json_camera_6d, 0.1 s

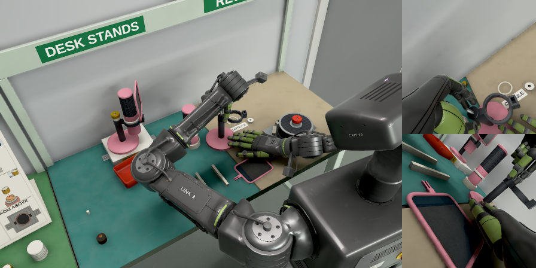R 178 89 1149, -22 51 83, -84 -53 10, 30, tips 56 104 75, 27 144 97, 4 155 100, -17 145 98, -40 122 85. L 65 -63 1088, 8 68 73, 45 63 -63, 25, tips 14 -25 125, 25 -65 126, 6 -65 126, -10 -43 56, -22 -42 51. Base. Camera 1647, -4 -71 -71
{"right": {"position": [0.178, 0.089, 1.149], "rotation": [-0.490, 0.680, -0.545, -0.842, -0.531, 0.095], "gripper": 0.030, "thumb": [0.056, 0.104, 0.075], "index": [0.027, 0.144, 0.097], "middle": [0.004, 0.155, 0.100], "ring": [-0.017, 0.145, 0.098], "little": [-0.040, 0.122, 0.085]}, "left": {"position": [0.065, -0.063, 1.088], "rotation": [0.887, -0.384, 0.256, 0.454, 0.630, -0.631], "gripper": 0.025, "thumb": [0.014, -0.025, 0.125], "index": [0.025, -0.065, 0.126], "middle": [0.006, -0.065, 0.126], "ring": [-0.010, -0.043, 0.056], "little": [-0.022, -0.042, 0.051]}, "base": [0.000, 0.000, 0.000]}

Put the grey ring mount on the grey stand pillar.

{"right": {"position": [0.185, 0.106, 1.163], "rotation": [-0.487, 0.681, -0.546, -0.864, -0.467, 0.189], "gripper": 0.016, "thumb": [0.056, 0.104, 0.075], "index": [0.026, 0.132, 0.108], "middle": [0.009, 0.124, 0.124], "ring": [-0.017, 0.145, 0.098], "little": [-0.039, 0.122, 0.086]}, "left": {"position": [0.063, -0.088, 1.076], "rotation": [0.906, -0.357, 0.227, 0.415, 0.644, -0.643], "gripper": 0.032, "thumb": [0.014, -0.020, 0.125], "index": [0.024, -0.073, 0.125], "middle": [0.006, -0.072, 0.126], "ring": [-0.010, -0.040, 0.060], "little": [-0.021, -0.040, 0.056]}, "base": [0.000, 0.000, 0.000]}
